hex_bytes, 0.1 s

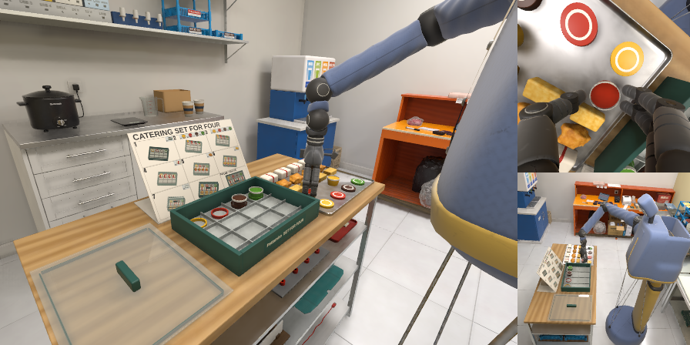R 209 426 911, 0 100 0, -22 0 -97, 59, tips 0 -42 177, 15 40 179, -15 40 178. Base. Camera 471, 1 37 93, 100 -3 0

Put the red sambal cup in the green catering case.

8008008008008008009B1800800800800800800800800800800800800
